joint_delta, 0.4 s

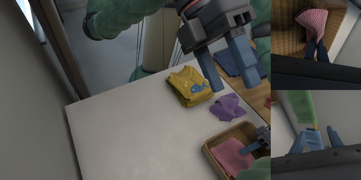R joints 41 13 -31 109 27 -75 -77, 874 27 517, 73 47 -50, 43 25 87, 56. L joints 21 26 -14 79 64 -68 33, 856 303 87, 35 -59 -73, 37 -62 69, 8. Torso joints 935. Base. Camera 1041 -117 716, -56 -4 -83, -10 99 2

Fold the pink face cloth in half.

L484520505506500494495499 B500500500
